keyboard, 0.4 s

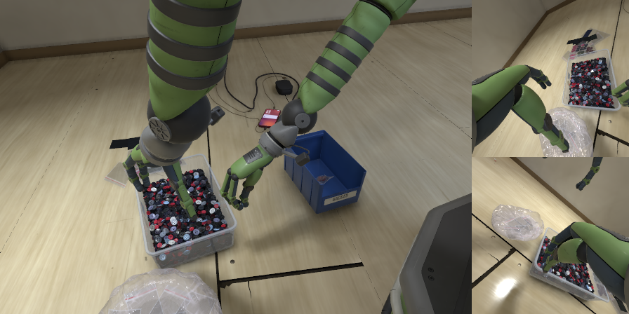R -17 576 552, -18 98 -4, -93 -18 -32, 2, tips 15 33 146, 24 49 144, 6 49 144. L -155 422 424, 0 100 0, 78 0 -63, 118, tips 15 27 141, 23 -110 144, 6 -110 144. Camera 738, -4 62 79, 100 6 0

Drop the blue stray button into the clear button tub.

R> a73 f32 w17 k2 e8 j2 x2
